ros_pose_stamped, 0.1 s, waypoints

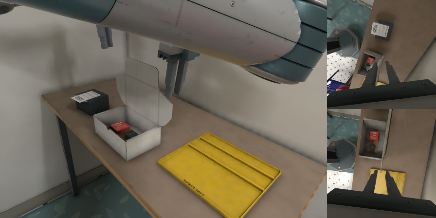R 621 -277 235, 5 13 -99, 94 -35 0, 30. L 726 71 326, -2 -14 -99, 98 17 -4, 30. Base. Camera 33 -536 502, 80 40 -46, 46 -89 4
right_pose: {position: {x: 0.6208, y: -0.2766, z: 0.2351}, orientation: {x: -0.819, y: -0.569, z: -0.058, w: 0.038}}
right_gripper: {position: 0.0298}
left_pose: {position: {x: 0.7260, y: 0.0709, z: 0.3258}, orientation: {x: 0.641, y: 0.764, z: -0.060, w: 0.041}}
left_gripper: {position: 0.0303}
base: {forward: 0.0000, left: 0.0000, turn_left: 0.000}

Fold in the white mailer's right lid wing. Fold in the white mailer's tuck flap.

right_pose: {position: {x: 0.6207, y: -0.2764, z: 0.2349}, orientation: {x: -0.820, y: -0.570, z: -0.053, w: 0.032}}
left_pose: {position: {x: 0.7188, y: 0.0335, z: 0.3256}, orientation: {x: 0.693, y: 0.715, z: -0.078, w: 0.056}}
base: {forward: 0.0002, left: 0.0001, turn_left: 0.000}
